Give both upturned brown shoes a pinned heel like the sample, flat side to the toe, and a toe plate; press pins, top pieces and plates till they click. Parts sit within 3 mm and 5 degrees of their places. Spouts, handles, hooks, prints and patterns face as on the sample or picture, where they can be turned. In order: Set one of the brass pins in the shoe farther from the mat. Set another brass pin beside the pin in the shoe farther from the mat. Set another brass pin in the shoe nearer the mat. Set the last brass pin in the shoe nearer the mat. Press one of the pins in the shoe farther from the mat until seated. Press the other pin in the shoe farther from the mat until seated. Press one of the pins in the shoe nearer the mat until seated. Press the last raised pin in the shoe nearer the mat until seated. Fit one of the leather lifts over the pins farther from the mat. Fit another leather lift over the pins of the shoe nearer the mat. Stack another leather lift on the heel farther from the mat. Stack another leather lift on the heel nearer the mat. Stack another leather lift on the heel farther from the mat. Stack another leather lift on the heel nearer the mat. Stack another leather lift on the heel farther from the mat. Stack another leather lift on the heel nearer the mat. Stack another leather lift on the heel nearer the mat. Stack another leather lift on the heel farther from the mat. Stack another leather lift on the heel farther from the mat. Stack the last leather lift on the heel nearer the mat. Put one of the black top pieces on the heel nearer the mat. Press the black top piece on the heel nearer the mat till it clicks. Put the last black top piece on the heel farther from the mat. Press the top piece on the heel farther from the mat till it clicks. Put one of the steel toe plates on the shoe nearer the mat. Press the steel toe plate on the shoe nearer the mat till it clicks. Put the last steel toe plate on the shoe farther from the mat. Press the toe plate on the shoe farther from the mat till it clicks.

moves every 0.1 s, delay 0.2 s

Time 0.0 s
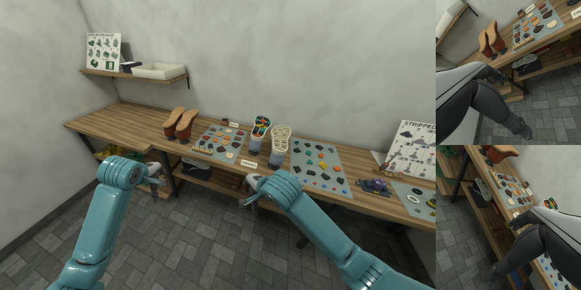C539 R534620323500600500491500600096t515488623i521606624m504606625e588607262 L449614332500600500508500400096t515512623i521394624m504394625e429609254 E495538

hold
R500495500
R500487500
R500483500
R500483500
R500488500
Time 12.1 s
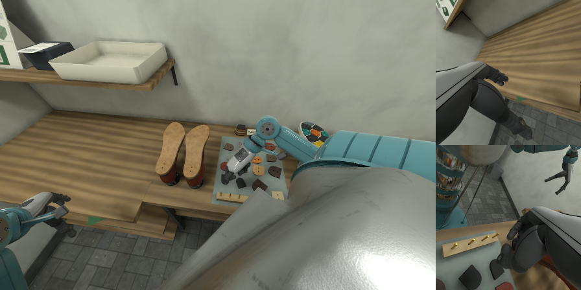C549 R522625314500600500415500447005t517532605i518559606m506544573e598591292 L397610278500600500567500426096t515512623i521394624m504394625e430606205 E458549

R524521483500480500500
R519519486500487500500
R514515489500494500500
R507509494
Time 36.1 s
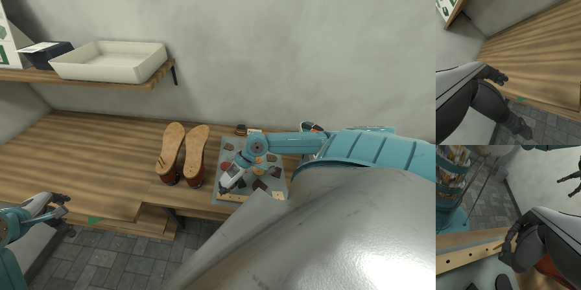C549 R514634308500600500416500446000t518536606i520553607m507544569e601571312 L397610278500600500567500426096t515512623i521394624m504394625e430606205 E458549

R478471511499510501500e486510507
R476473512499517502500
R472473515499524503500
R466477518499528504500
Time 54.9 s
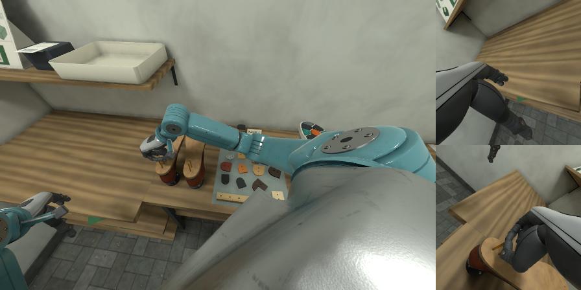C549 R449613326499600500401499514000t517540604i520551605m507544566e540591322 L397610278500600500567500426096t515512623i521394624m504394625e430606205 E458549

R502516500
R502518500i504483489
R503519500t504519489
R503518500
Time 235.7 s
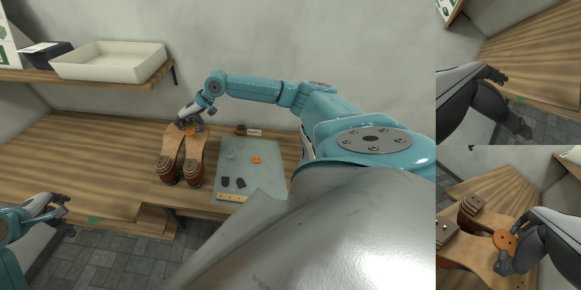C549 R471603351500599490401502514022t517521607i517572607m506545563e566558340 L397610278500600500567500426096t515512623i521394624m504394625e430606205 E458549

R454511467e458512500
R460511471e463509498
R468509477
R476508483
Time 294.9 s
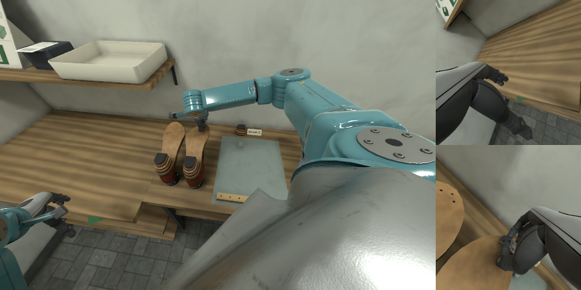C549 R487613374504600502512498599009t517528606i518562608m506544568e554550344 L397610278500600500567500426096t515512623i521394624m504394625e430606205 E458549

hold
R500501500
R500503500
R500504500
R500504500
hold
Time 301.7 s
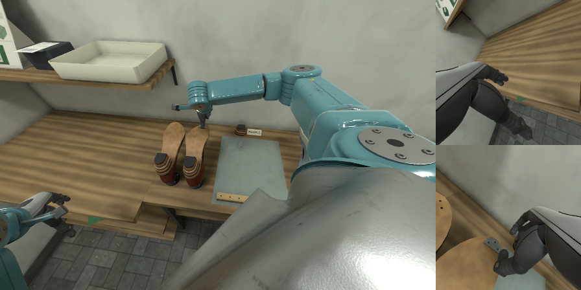C549 R491605374499600500518500598023t517521607i516575608m507543574e559548344 L397610278500600500567500426096t515512623i521394624m504394625e430606205 E458549

R540517508500535500500
R537533507499536500500e500511499
R533542506500536499500
R531544506500536499500
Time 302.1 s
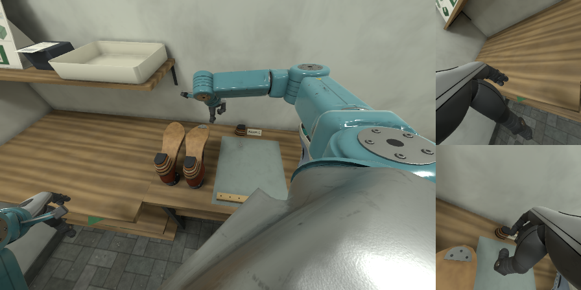C549 R506604377499600500558500581019t517523607i517571608m507543574e563548343 L397610278500600500567500426096t515512623i521394624m504394625e430606205 E458549

R530545506500536500500
R531545506500536500500
R529544505500535500500
R528542505501534499500
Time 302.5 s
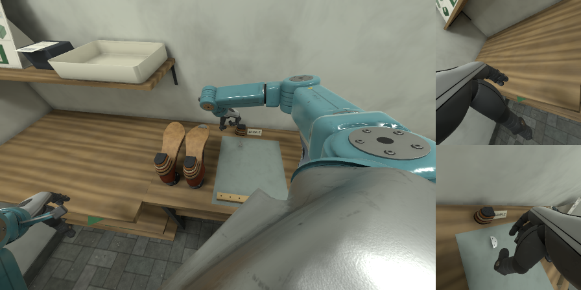C549 R521625380500600499594501533019t517523607i517571608m507543574e560558342 L397609278500600500567500426096t515512623i521394624m504394625e430606205 E458549

R524537505501529499500
R520533504500522500500e486513495
R515528503500513500500
R511522502501506500500
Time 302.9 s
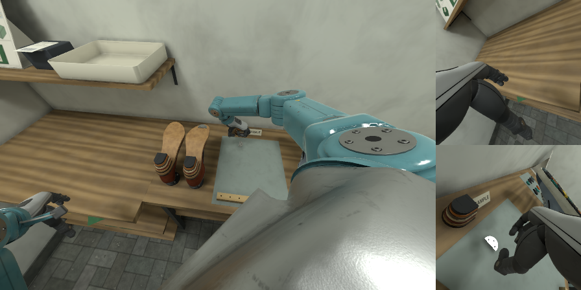C549 R532640382500600500600500490019t517523607i517571608m507543574e555565340 L397609278500600500567500426096t515512623i521394624m504394625e430606205 E458549

R506513501
hold
hold
R499499500500500500500
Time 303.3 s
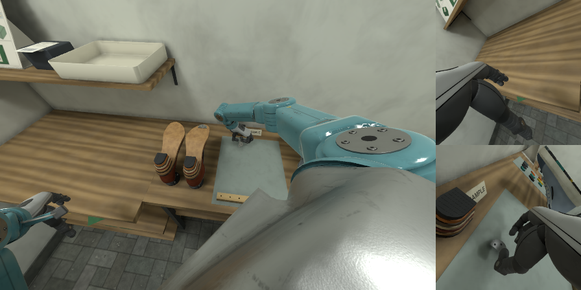C549 R537650383500600500597500477019t517523607i517571608m507543574e551569338 L397610278500600500567500426096t515512623i521394624m504394625e430606205 E458549

R500500500
R499504500
R499507500
R500509500
R500511500
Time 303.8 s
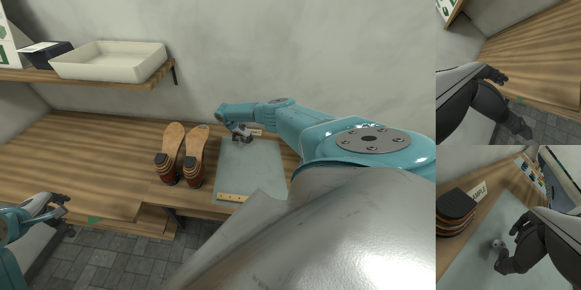C549 R537651383500600500597500477019t517523607i517571608m507543574e551569338 L397610278500600500567500426096t515512623i521394624m504394625e430606205 E458549

R500511500
R500510500
R500507500
R500505500
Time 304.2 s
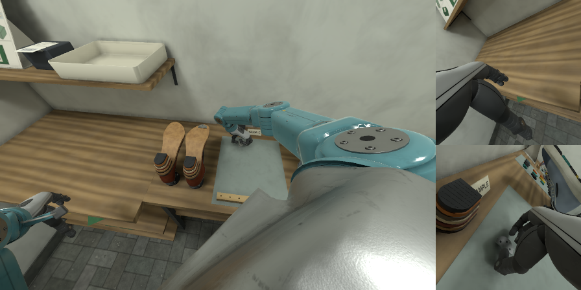C549 R536655383500600500597500478019t517523607i517571608m507543574e547572337 L397610278500600500567500426096t515512623i521394624m504394625e430606205 E458549

R500503500
hold
hold
R500500500t501503500i501495500
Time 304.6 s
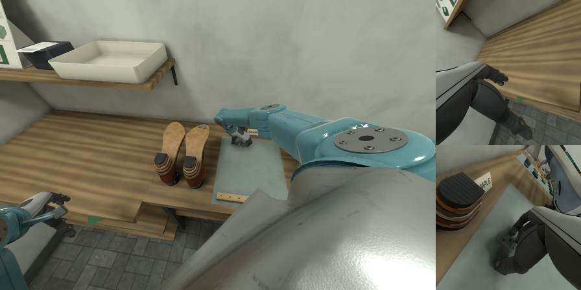C549 R536657383500600500597500477019t517523607i517571608m507543574e546573336 L397610278500600500567500426096t515512623i521394624m504394625e430606205 E458549

hold
Rt501503500i501495500
Rt500503500i500495500
Ri500495500
R500499500t500503500i500495500
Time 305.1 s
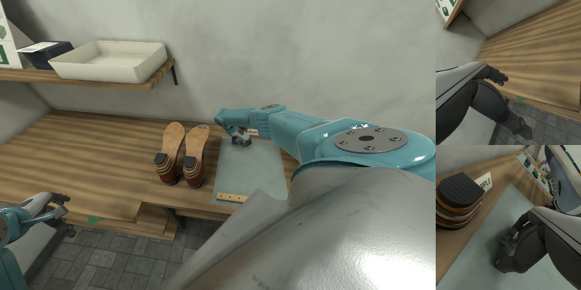C549 R536657383500600500597500478014t517526607i518566608m507543574e546573336 L397610278500600500567500426096t515512623i521394624m504394625e430606205 E458549

R500498500t500499500i500499500
R500497500t500500499i500499499m500500499
R500496500m500500497
R500495501t500503499i500497499
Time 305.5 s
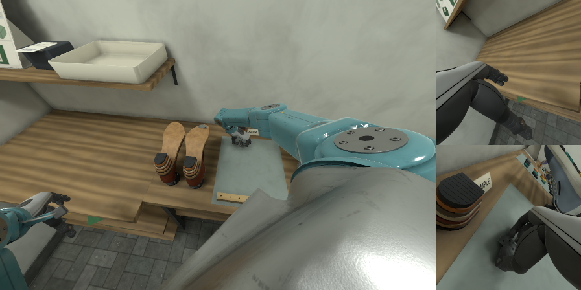C549 R536657383500600500597500478010t517527607i518563608m507543574e546573336 L397610278500600500567500426096t515512623i521394624m504394625e430606205 E458549

R500493500m500500497
R500490500m500500497
R500487500
R500486500
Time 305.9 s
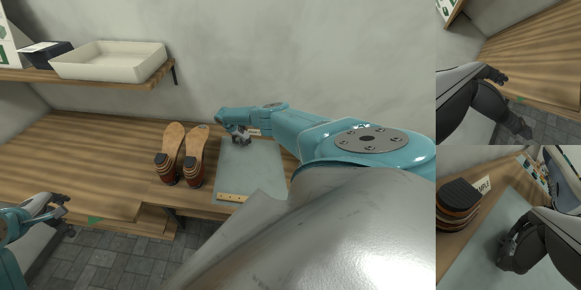C549 R536655383500600500597500478009t517528606i518562608m507543571e548572337 L397610278500600500567500426096t515512623i521394624m504394625e430606205 E458549

R500491500
hold
hold
hold
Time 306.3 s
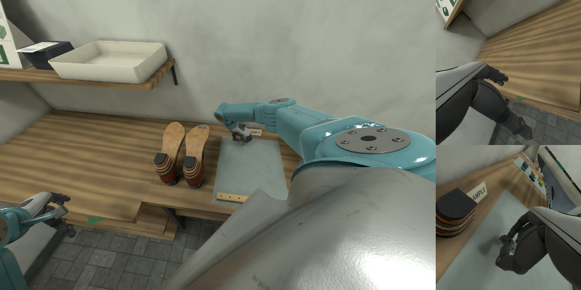C549 R536650383500600500597500478009t517529606i518562608m507543569e551569338 L397610278500600500567500426096t515512623i521394624m504394625e430606205 E458549

R496489500500499500500
R491476500500496500500
R486466500500489500500
R481462499499482500500e510479507
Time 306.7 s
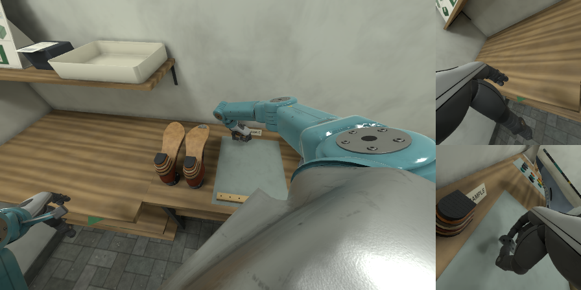C549 R535646383500600500598500479009t517529606i518562608m507543569e552568339 L397610278500600500567500426096t515512623i521394624m504394625e430606205 E458549

R477457499499476500500
R475454499499472499500
R471456499499470499500
R465460499498469499500
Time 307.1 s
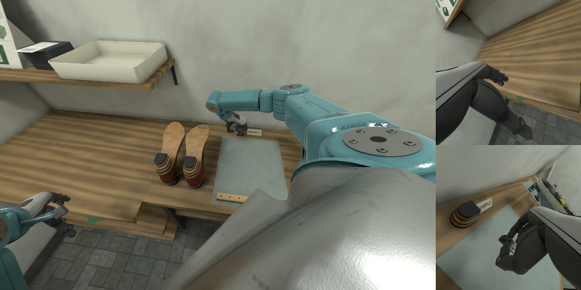C549 R527629383500600500600500509009t517529606i518562608m507543569e557560341 L397610278500600500567500426096t515512623i521394624m504394625e430606205 E458549

R459467499499469499500
R453475499499470499500
R449484499499470499500e476490503
R447490499500470500500e474492502
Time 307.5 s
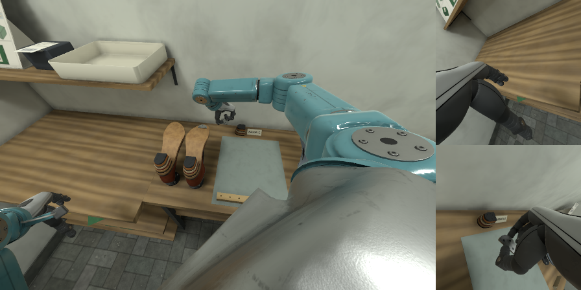C549 R508612382503600499582498557009t517529606i518562608m507543569e553552344 L397610278500600500567500426096t515512623i521394624m504394625e430606205 E458549

R446495498500470500500e473496500
R446499498500469499500e472497499
R447501498500470499500
R449501498500472500500
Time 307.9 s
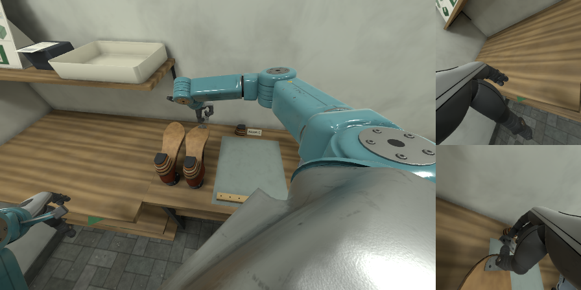C549 R488609381504600499553498585009t517529606i518562608m507543569e544550344 L397610278500600500567500426096t515512623i521394624m504394625e430606205 E458549

R455501498500477500500
R462501498500483500500
R470502499500491501500
R477503500500496501500
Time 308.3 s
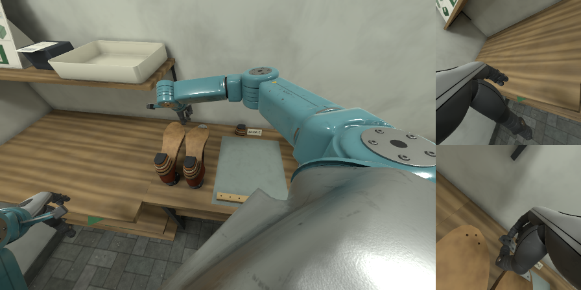C549 R467609381506600501518498598009t517529606i518562608m507543569e532549342 L397609278500600500567500426096t515512623i521394624m504394625e430606205 E458549

R488502500
R496501499
R500500500
hold
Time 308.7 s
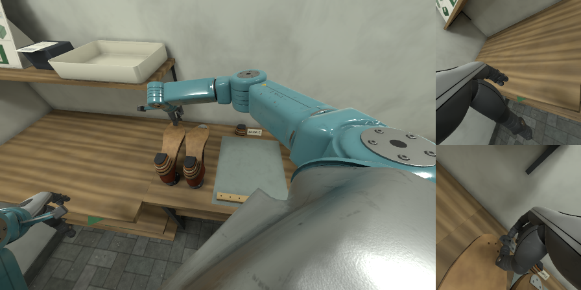C549 R459610380505600501511498599009t517529606i518562608m507543569e525550340 L397609278500600500567500426096t515512623i521394624m504394625e430606205 E458549

R499500500
R496503498
R492506496501500501500
R492507495
R494507497
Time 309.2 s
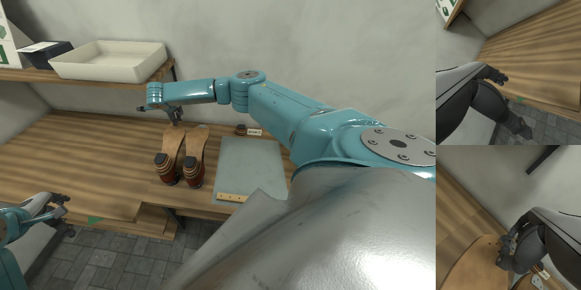C549 R457611380505600502512498599009t517529606i518562608m507543569e523551339 L397609278500600500567500426096t515512623i521394624m504394625e430606205 E458549

R497504499
hold
R500500500
hold
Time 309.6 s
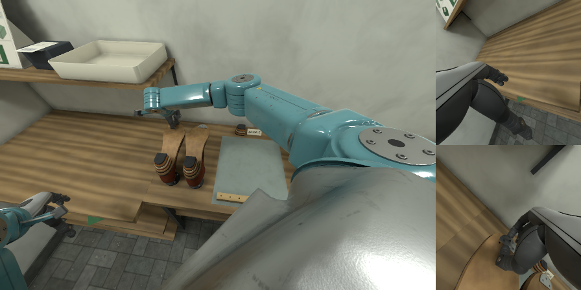C549 R455613379504600502512497599009t517529606i518562608m507543569e521552339 L397609278500600500567500426096t515512623i521394624m504394625e430606205 E458549

hold
R500501500
R500503500
R500504500
R500504500
hold
R500500500
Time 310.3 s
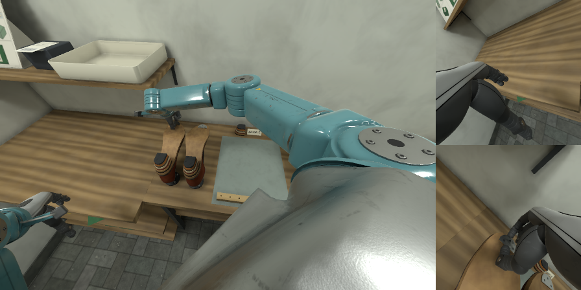C549 R455614379504600503512497599009t517529606i518562608m507543569e521553339 L397609278500600500567500426096t515512623i521394624m504394625e430606206 E458549

hold
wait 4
Rt501500500
Rt501500500i500499499
Rt499500500i500501500
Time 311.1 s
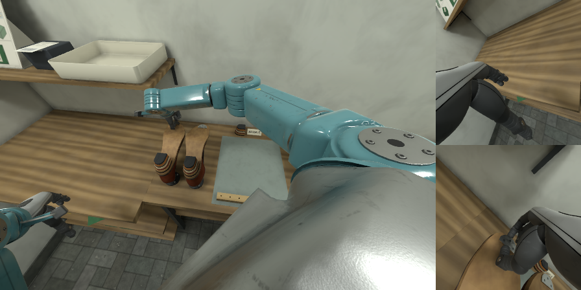C549 R455614379504600502512497599009t517529606i518562608m507543569e521553338 L397609278500600500567500426096t515512623i521394624m504394625e430606205 E458549

Rt499499500
Rt499498500i500502500
Rt500497500i500502500
Rt499495500i499504500
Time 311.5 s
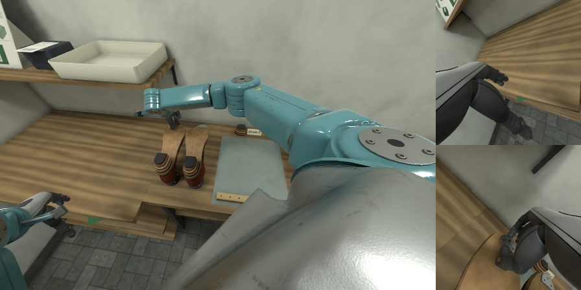C549 R455614379504600502512497599010t517528607i518564608m507543569e521553339 L397609278500600500567500426096t515512623i521394624m504394625e430606205 E458549

Rt499493501i499507500m500500503
Rm500500504
Rt500496500i500503500m500500504
Rt500497500m500500503
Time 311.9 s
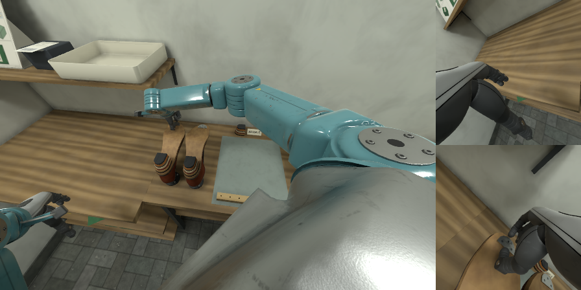C549 R455614379504600502512497599017t516523606i517568608m507543569e521553338 L397609278500600500567500426096t515512623i521394624m504394625e430606205 E458549

R500500500
R500497500t500499500
R500494500
R500492500t501503500
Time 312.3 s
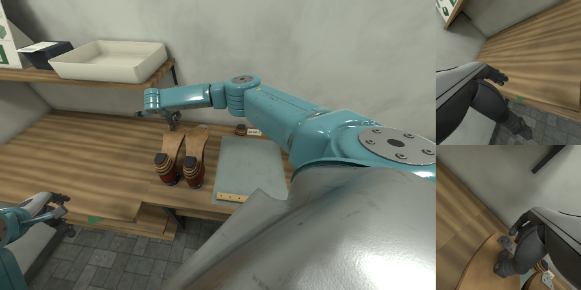C549 R455614379504600502512497599023t516519607i517571608m507543574e521553338 L397609278500600500567500426096t515512623i521394624m504394625e430606205 E458549

R500494500t501504500
R500497500
Rt500502500
hold
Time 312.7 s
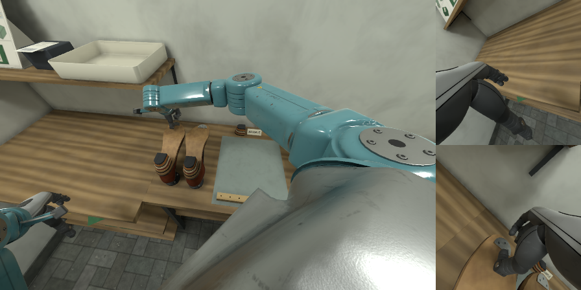C549 R455611379504600502512497599020t517522607i517571608m507543574e522552339 L397609278500600500567500426096t515512623i521394624m504394625e430606205 E458549

Ri500498500
R500499499499500502500t500504500i500495500
R501499499498500504500i500495500
R502499499498500503500i501495500
R501499498t501503500i501495500
R500500498i501495500
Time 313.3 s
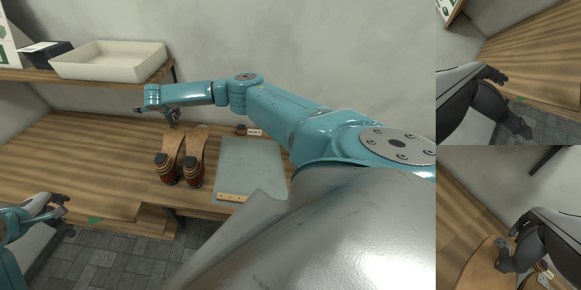C549 R455611379501600501512499599014t517526607i517567608m507543574e523552339 L397609278500600500567500426096t515512623i521394624m504394625e430606205 E458549

R500501499t500502500i500495500
R501503500t500503500i500495500
R500503500t500503500i501495500
R500503500t500504500i500497500
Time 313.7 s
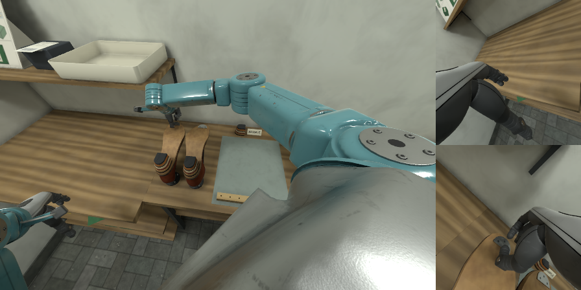C549 R455611378501600500512500599008t518529607i518561608m507543574e524552340 L397609278500600500567500426096t515512623i521394624m504394625e430606205 E458549

R500504500t500504500
R500504500t500504500
R500504500t500504500
R500506500t500499499i500499499
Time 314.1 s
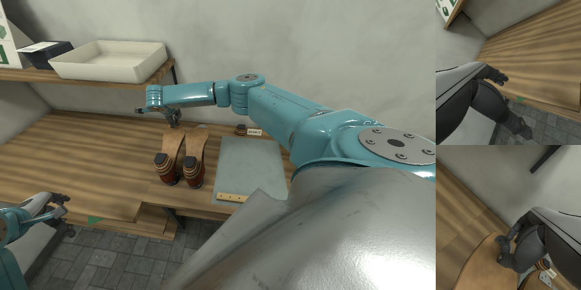C549 R456612378501600500512500599002t518533607i518557608m507543574e524552340 L397609278500600500567500426096t515512623i521394624m504394625e430606205 E458549

R500510500t500502498i501496498m500500499
R500514500t501505496i502493496m500500497
R500516499499499500500t501510495i502490495
R500518499t501510496i501491496m500500497
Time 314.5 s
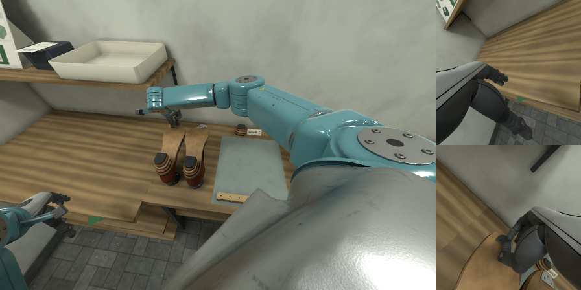C549 R455613378500600501512499599000t518535605i519556607m507543574e524553340 L397609278500600500567500426096t515512623i521394624m504394625e430606206 E458549

R501519499t501506499i500496500m500500497
R501520499t501505500i500497501m500500497
Rt501504500m500500497
R501520499498500498500t501503501i500498502m500500497
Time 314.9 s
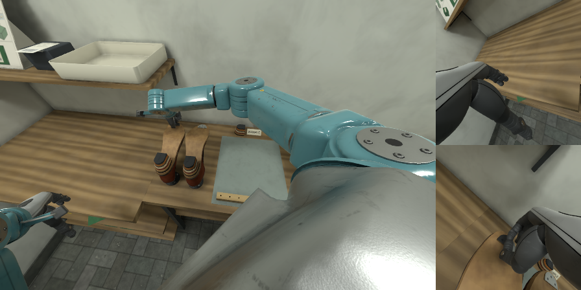C549 R455615379498600502511499599000t518539602i520551602m507543570e524554340 L397609278500600500567500426096t515512623i521394624m504394625e430606206 E458549

Rm500500497
Ri500499502
R501517499t500499503i499503503
R501512499t499492505i498514505m500500504
R501505499t498482506i496523506
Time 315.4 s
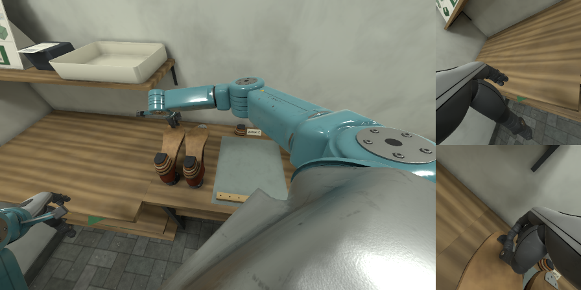C549 R455615379498600502511499599000t518539601i520551602m507543565e524554340 L397609278500600500567500426096t515512623i521394624m504394625e430606206 E458549

R501496500t497479506i496523506
R503486500t498479504i496524504m499501506
R504474501t500489500e505483505
R520472503t501496500i500503500
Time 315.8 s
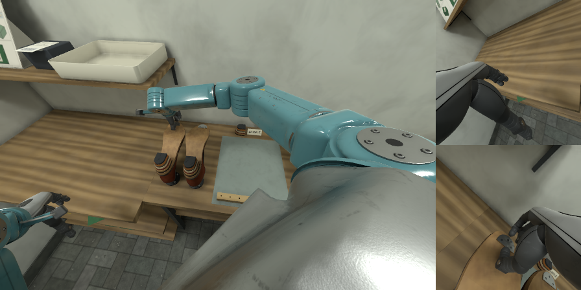C549 R456613378500600500511500599020t515523607i517572608m507543569e524554339 L397609278500600500567500426096t515512623i521394624m504394625e430606205 E458549

R542478508t501500500
R558485510i500496500
R564490509499501500500
R564496502
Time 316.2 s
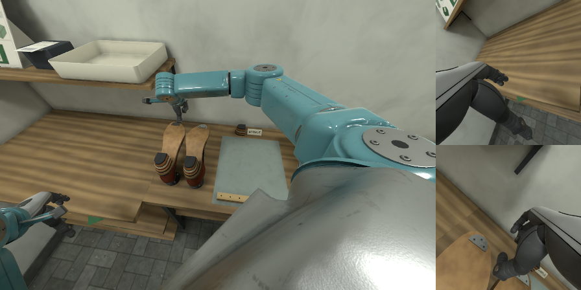C549 R471602381500600500511500599030t516516607i516578608m506544574e541547344 L397609278500600500567500426096t515512623i521394624m504394625e430606205 E458549

R564501494e562494494
R562507485e560494489
R559512478500501500500e557496484
R553514476
